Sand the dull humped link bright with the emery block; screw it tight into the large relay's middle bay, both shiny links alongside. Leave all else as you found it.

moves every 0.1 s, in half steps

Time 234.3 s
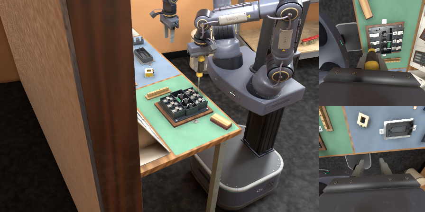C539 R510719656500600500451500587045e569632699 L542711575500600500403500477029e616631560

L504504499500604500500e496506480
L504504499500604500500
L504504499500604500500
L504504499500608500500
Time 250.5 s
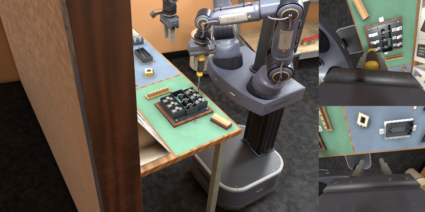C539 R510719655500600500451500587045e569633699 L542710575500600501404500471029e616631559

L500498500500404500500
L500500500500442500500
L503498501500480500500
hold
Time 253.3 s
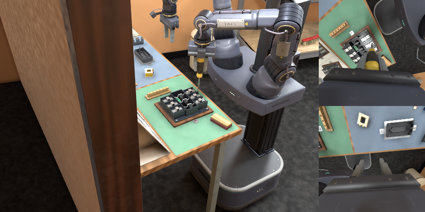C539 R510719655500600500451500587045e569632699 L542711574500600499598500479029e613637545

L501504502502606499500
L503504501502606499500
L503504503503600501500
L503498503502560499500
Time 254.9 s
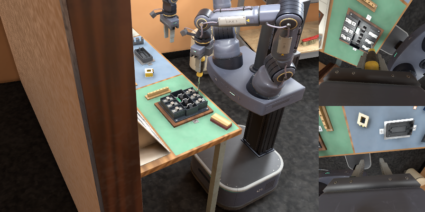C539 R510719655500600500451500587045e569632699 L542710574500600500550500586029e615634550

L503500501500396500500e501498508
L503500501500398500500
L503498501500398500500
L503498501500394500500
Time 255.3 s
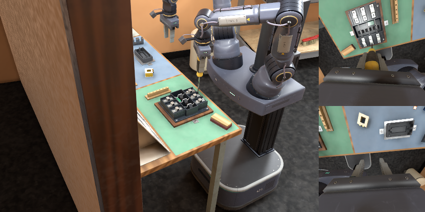C539 R510719655500600500451500587045e569633699 L542710574501600500474500596029e615633553

L503498501500394500500
L503498501498398501500
L501498502498396501500
L501498502501396502500
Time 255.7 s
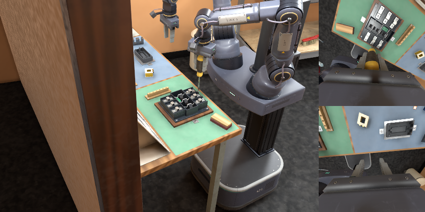C539 R510719655500600500451500587045e569633699 L542710575501600500413501549029e615632556

L501498502501396502500
L503498501500394500500
L502498499500396500500
L500500500500396500500
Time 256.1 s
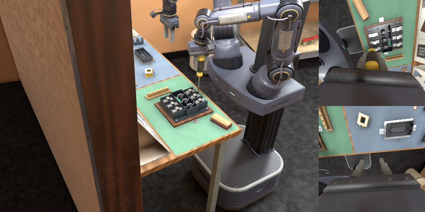C539 R510719655500600500451500587045e569633699 L542710575500600500404500471029e616631558

L500500500500404500500
L503498501500442500500
L503498501501480502500
L502498499
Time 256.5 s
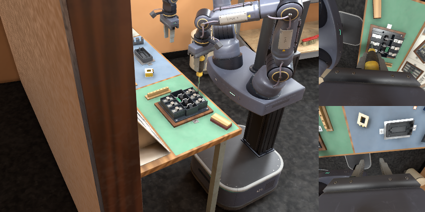C539 R510719655500600500451500587045e569633699 L542710575500600501421500439029e616631560

L502498499500500500500
L502500499
L502506499
L504512499500506500500
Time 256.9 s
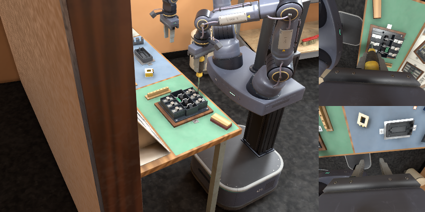C539 R510719655500600500451500587045e569633699 L542711575500600501420501440029e616631560

L504508500500544500500
L504504500500584500500
L504504499500600500500
L504504499500602500500
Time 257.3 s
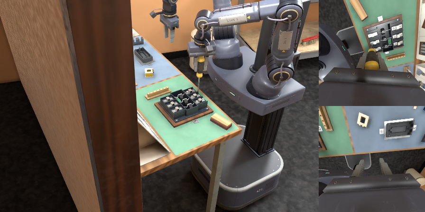C539 R510719656500600500451500587045e569633699 L542711575500600501400500497029e615631558

L504504499498606501500
L504504499498606501500
L503504497500604500500e496506480
L503504497500604500500
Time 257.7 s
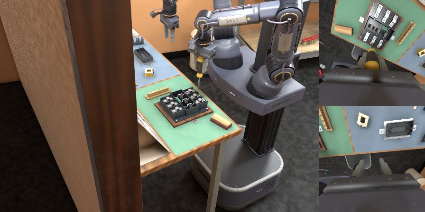C539 R510719656500600500451500587045e569632699 L542711575501600501428500569029e615632555

L503504497498606501500
L502504499498604501500
L501504497498606501500
L501504497500604500500
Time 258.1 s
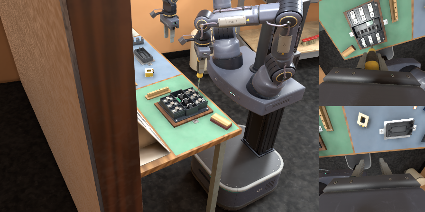C539 R510719656500600500451500587045e569632699 L542711574501600500499500600029e615633552

L501504497501606502500
L502504499499606503500
L500504500499604503500
L500504500500606500500
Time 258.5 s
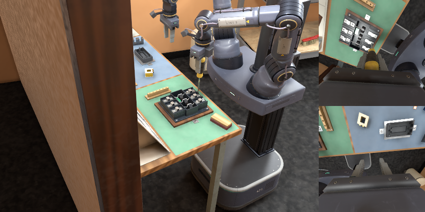C539 R510719655500600500451500587045e569632699 L542711574500600500570500571029e614635549

L500504500500606500500
L500504500501608502500
L501504502501606502500
L501504502501604502500e493514477
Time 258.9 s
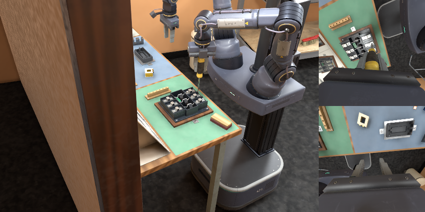C539 R510719655500600500451500587045e569632699 L542711574500600499600500498029e613636546

L501504502500604500500
L501504502502606499500
L501504502502604499500
L503504503503598501500
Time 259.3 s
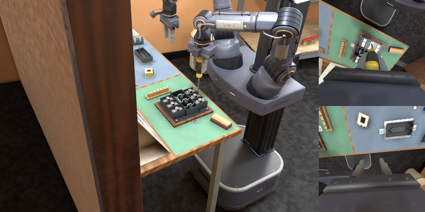C539 R510719655500600500451500587045e569633699 L542711574500600499570500429029e611639541

L503498503503550501500
L503490503502496499500
L503490501502446499500
L502494499500414500500
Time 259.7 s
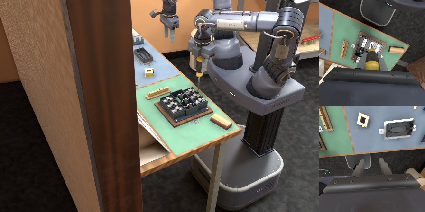C539 R510719655500600500451500587045e569633699 L542710574500600500580500439029e612639541

L502498499500402500500
L502498499500398500500
L504498500500396500500
L504498500498398501500
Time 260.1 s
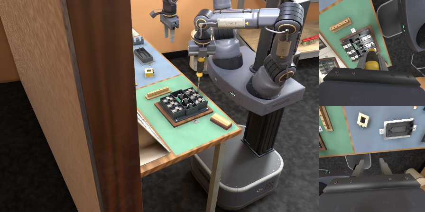C539 R510719655500600500451500587045e569633699 L542710574500600500599500512029e614636546

L504498500500400500500
L504498499500398500500
L502498499500398500500
L503498501500398500500
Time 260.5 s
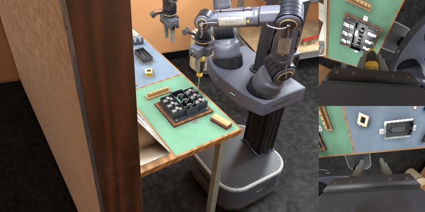C539 R510719655500600500451500587045e569633699 L542710574500600500563500578029e614635549

L503498501500398500500
L504498500500396500500
L503498501500400500500
L503500501500396500500
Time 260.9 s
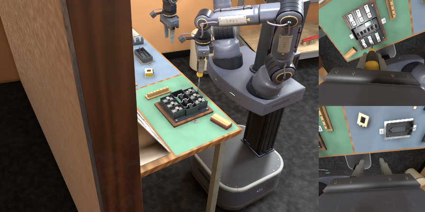C539 R510719655500600500451500587045e569633699 L542710574500600500489500599029e615633552

L503500501500398500500
L503498501500398500500
L501498502500398500500
L501498502500398500500
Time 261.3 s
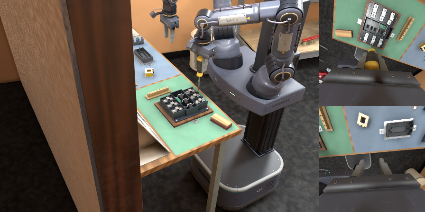C539 R510719655500600500451500587045e569633699 L542710575501600500422501563029e615632555

L503498501498398501500
L503498501498400501500e502498506
L503498501501400502500
L500498500501396502500
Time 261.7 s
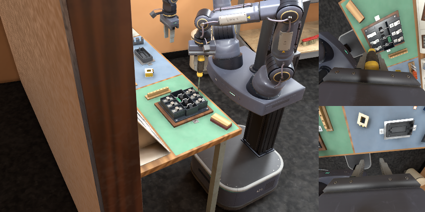C539 R510719655500600500451500587045e569633699 L542710575500600500400500491029e616632557

L500498500500398500500
L500500500500404500500
L502500499500444500500
L503498501500482500500
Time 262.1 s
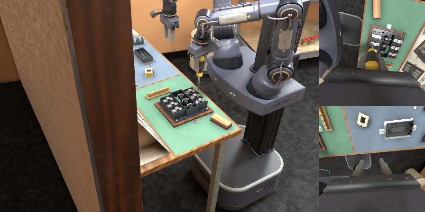C539 R510719655500600500451500587045e569633699 L542710575500600500420501440029e616631559

L502498499500496500500
hold
hold
L503506501
L503512501500508500500
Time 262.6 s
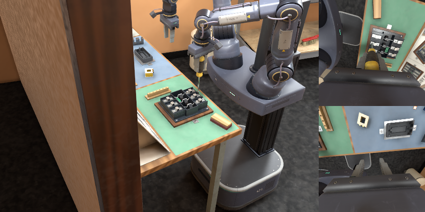C539 R510719655500600500451500587045e569633699 L542711575500600500421501439029e615631559

L502508499500544500500
L504504500500582500500
L504504499500602500500
L504504499500606500500
